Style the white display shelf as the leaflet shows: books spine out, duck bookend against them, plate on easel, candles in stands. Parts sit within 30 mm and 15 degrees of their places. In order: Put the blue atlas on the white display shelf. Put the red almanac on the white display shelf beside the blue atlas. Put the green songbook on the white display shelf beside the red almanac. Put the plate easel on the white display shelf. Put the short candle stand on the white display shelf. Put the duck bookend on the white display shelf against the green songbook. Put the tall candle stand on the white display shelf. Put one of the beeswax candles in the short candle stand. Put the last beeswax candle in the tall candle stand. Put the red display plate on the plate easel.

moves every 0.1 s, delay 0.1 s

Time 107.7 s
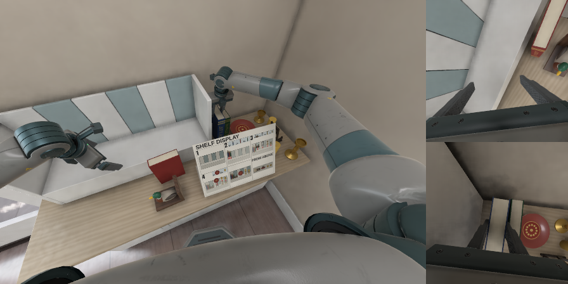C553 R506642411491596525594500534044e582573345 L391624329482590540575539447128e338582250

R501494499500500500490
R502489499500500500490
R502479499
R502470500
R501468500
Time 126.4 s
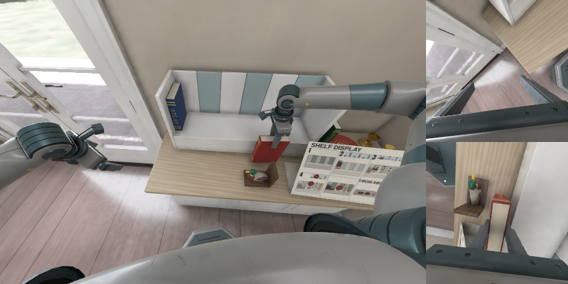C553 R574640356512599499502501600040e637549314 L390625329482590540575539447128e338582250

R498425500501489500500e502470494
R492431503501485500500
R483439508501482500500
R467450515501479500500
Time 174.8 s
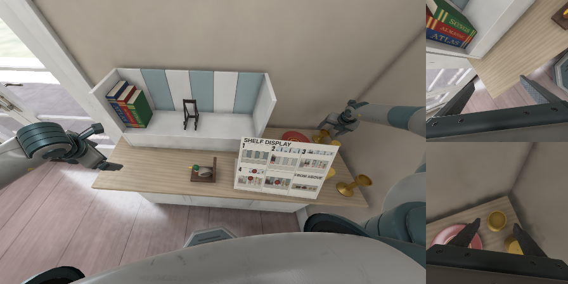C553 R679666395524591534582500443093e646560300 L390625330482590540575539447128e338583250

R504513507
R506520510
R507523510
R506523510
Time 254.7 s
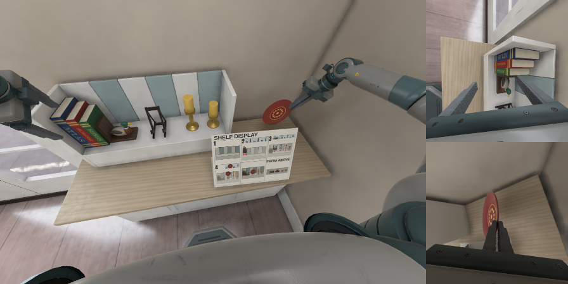C553 R607624403470592526591536478005e645556302 L362588343476590537472458586112e333559253

R488451490496468486500
R482451488498467489500
R476451486501466492500e487478515
R471453484503465495500 Le500500501
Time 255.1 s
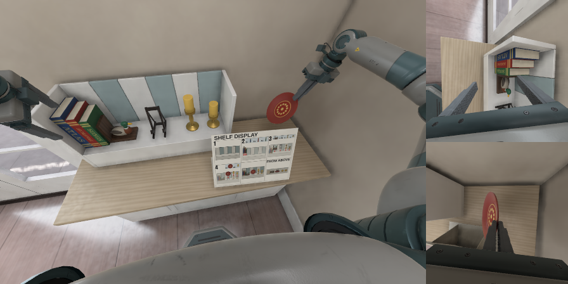C553 R605608401480597512598519509005e640549310 L362588343476590537472458586112e334559252

R466456481505465496500
R463459479506465497500
R460464477506465498500
R458467476506465498500
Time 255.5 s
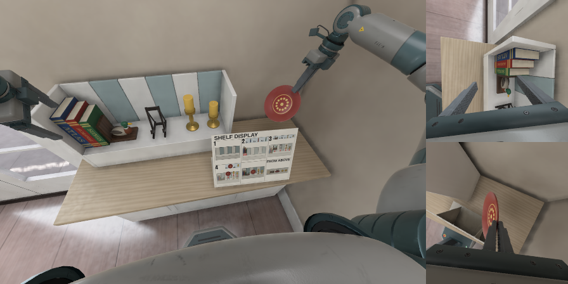C553 R595595396483598509588511546005e639543312 L362588343476590537472458586112e334559252

R456471474506465498500
R454474473506466498500
R453477472506466498500e492489507
R451480470506466498500
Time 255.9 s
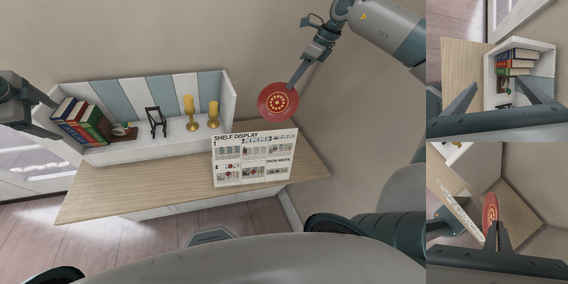C553 R581585389482598509563504577005e638540312 L362588343477590536472458586112e334559252

R448481469506468498500
R443483466505471498500
R440484464504477499500
R438486463502484499500
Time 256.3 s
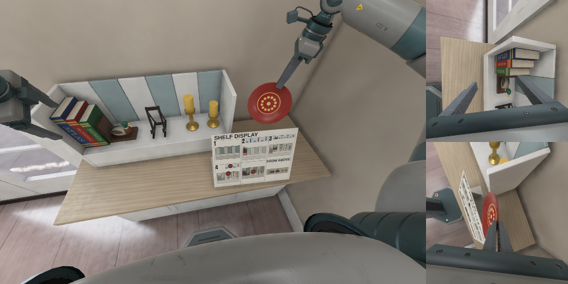C553 R564579380482598510532497595005e634536315 L362588343477590537472458586112e334559253

R437488462501491500500
R436490461e472487523
R436493461500498501500e468486524
R436496461e464485525
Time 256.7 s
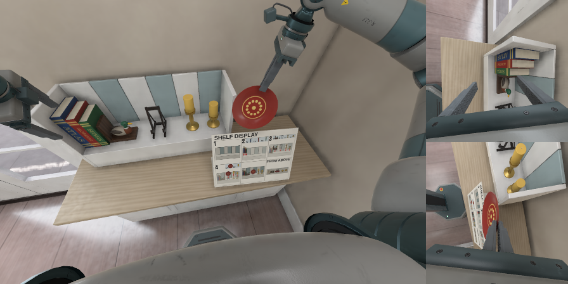C553 R544575368482598509518494598005e627533322 L362588343477590536472458586112e334559253

R436501461e459487527
R437508461
R440518462e454503529
R447527467
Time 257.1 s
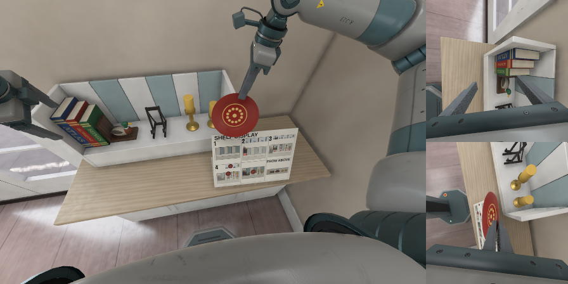C553 R522576357482598510517494598005e615528331 L362588343477590537471458586112e334559253

R459536474
R473537482
R487532489
R495522494
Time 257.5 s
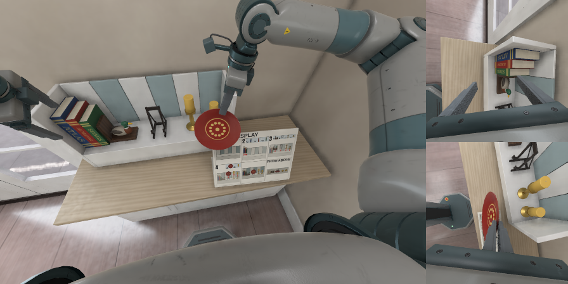C553 R507586348482598510517494598005e604532338 L362588343477590537471458586112e334559252

hold
hold
R501500499
hold
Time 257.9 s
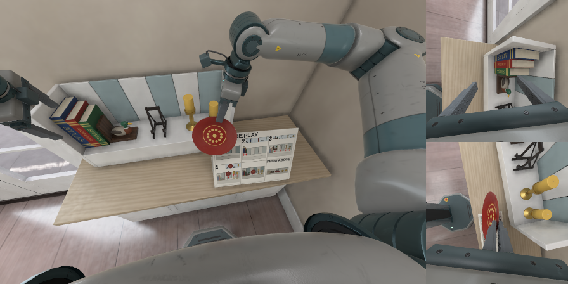C553 R505592347481598509517494598005e602536340 L362588343477590537472458586112e334559252

hold
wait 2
R502498498
R503499498
hold
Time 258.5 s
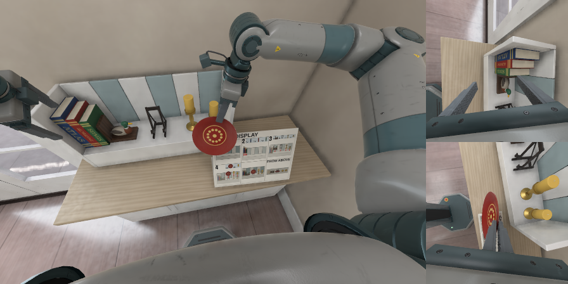C553 R506592347482598509517494598005e602536340 L362588343477590537471458586112e334559252

hold
hold
hold
R501498499 B500503504
B501512517
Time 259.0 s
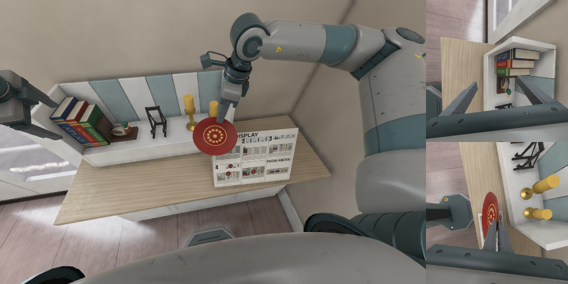C553 R506592347481598509517494598005e603536339 L362588343477590537472458586112e334559253

B502524535
B503535550
B503542559
B503543560
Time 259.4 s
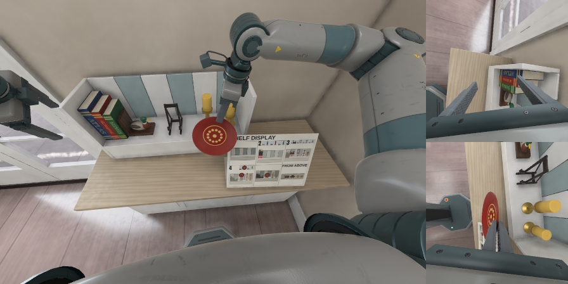C553 R505592347481598509517494598005e606536337 L361588343476590536472458586112e335559256

B502537552
B502526537
B501512518
hold
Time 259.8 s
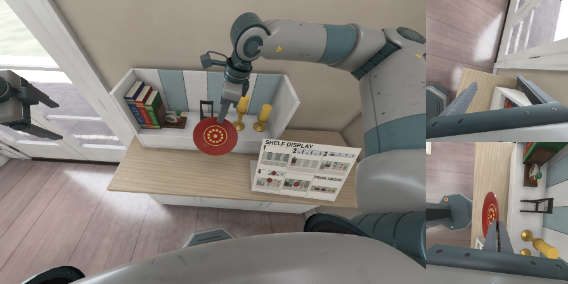C553 R507592347482598509517494598005e608536339 L363589343477590537471458586112e338559254

hold
L502499500500500501500
L495501498
hold
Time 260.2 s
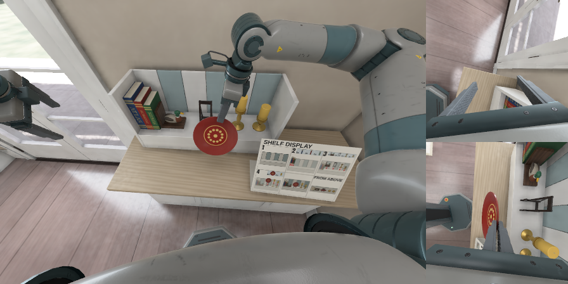C553 R506592347481598509517494598005e602536339 L362587343476590537472457586112e332559253

hold
hold
hold
hold
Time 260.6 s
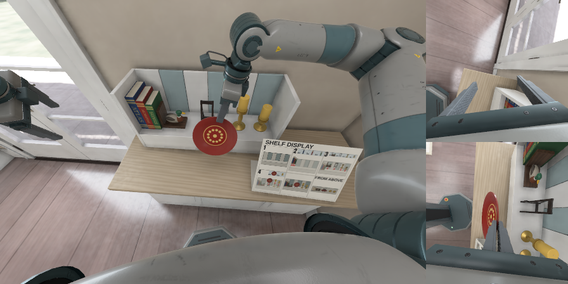C553 R506592347482598509517494598005e603536340 L362588343476590537472457586112e334559252

hold
hold
hold
R500499504
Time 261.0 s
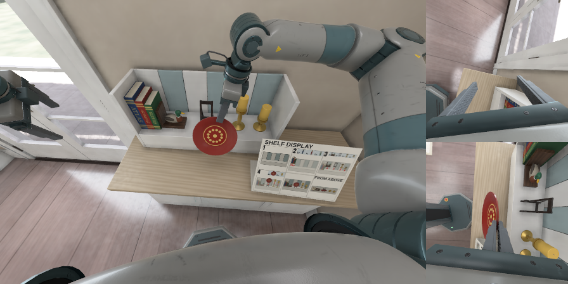C553 R506592347481598509517494598005e603536339 L362588343476590537472457586112e334559252

R500500510
R498502523
R495504534
R492506548501500500500
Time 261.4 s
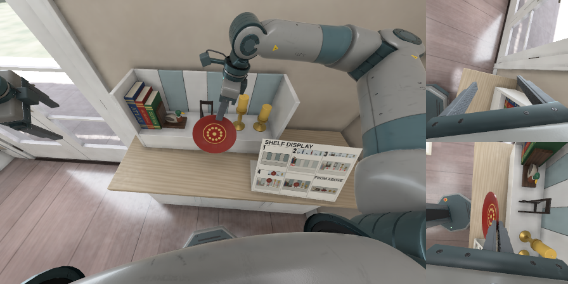C553 R505593351482598509517494598005e602537340 L362588343476590537472457586112e334559253

R490508557
R489509564502501501500
R489508567502501501500e476509510
R488508567e473505510
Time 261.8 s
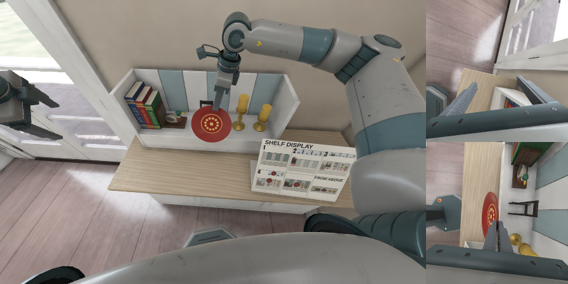C553 R502596370482598509517494598005e597540342 L362588343476590537472457586112e334559252

R489508568e468505511
R488509567
R489508566
R490507560
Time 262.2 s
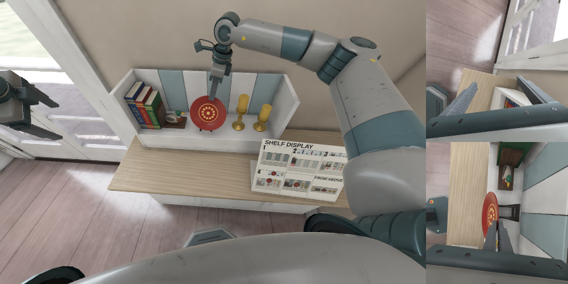C553 R498599392482598510517494598005e588542346 L362588343476590537472457586112e334559252

R492506552
R494504538
R496502526
R498499514
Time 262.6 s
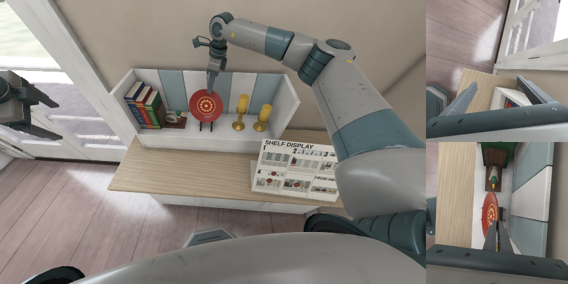C553 R496602408482598510517493598005e577544349 L362588343476590537472457586112e334559252

hold
R501498501501500500500
hold
hold
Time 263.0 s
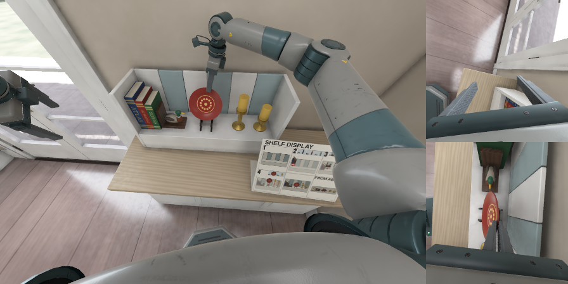C553 R495602411482598511517492598005e574544349 L362588343476590537472457586112e334559252

hold
R501501498
R502506498
R503512498
R503516498
